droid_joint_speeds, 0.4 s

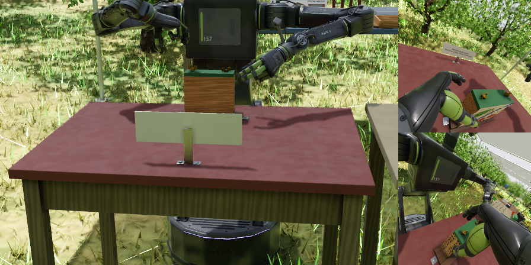R joints 91 36 -70 77 141 -103 -65, 412 -121 257, -26 14 -96, -55 79 26, 73, tips 15 3 124, 24 91 126, 6 91 125, -10 40 66, -21 39 59. L joints 95 78 -108 133 53 -15 103, 412 125 167, 1 -88 -48, -100 -3 2, 92, tips 15 7 124, 24 -101 125, 6 -100 126, -10 -40 66, -21 -39 60. Torso joints 348. Base. Camera 2342 302 616, -93 -16 -32, -17 99 -2

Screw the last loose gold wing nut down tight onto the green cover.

[0.15, -0.55, -0.06, -0.06, -0.37, -0.28, -0.62, 0.24, 0.000, 0.000, 0.000, 0.000, 0.000, 0.000, 0.000, 0.000, 0.000, 0.000, 0.000, 0.000, 0.000, 0.000, 0.000, -0.02, 0.00, 0.01, 0.00, -0.03, 0.00, 0.02, 0.04, 0.000, 0.000, 0.000, 0.000, 0.000, 0.000, 0.000, 0.000, 0.000, 0.000, 0.000, 0.000, 0.000, 0.000, 0.000, 0.004, 0.000, 0.000, 0.000]
